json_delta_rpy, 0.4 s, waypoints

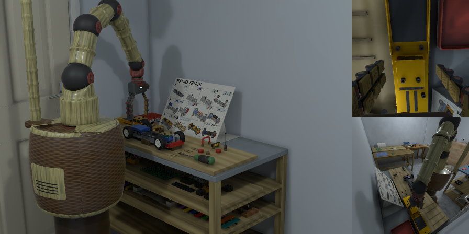R 648 111 81, 0 -1 -100, 95 -31 0, 96. Camera -1469 -1260 697, 85 46 -25, 47 -88 -1

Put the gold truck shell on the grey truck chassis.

{"arm": {"position": {"x": 0.4, "y": -1.2, "z": -42.3}}}
